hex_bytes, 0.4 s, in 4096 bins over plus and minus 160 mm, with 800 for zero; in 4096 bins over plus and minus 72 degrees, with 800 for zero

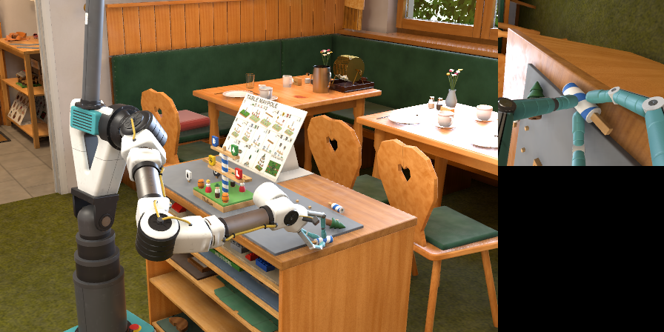R 217 846 1787, 55 66 51, -69 71 -17, 15, tips 0 -11 197, 15 5 199, -14 5 198. Base. Camera 1628, 0 32 95, 100 0 0

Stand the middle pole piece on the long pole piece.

7F67D67DA800800800FBA8007BC81886683882A7AA836822800800800
